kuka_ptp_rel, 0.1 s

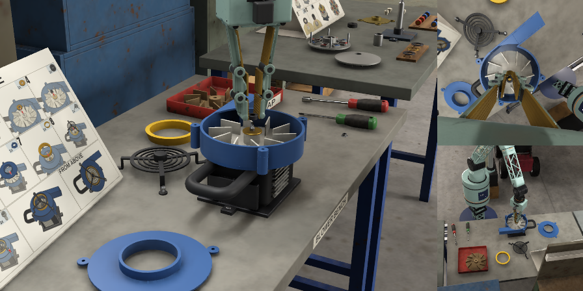R joints 4 31 111 0 38 70, 723 -48 179, -1 0 -100, -96 -26 0, 19. Torso joints 104. Base. Camera 817 1106 603, -3 -92 -40, -100 3 0

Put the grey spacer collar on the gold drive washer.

PTP_REL {A1 0.00, A2 0.06, A3 0.05, A4 0.00, A5 -0.11, A6 0.00}
GRIP(11.4)
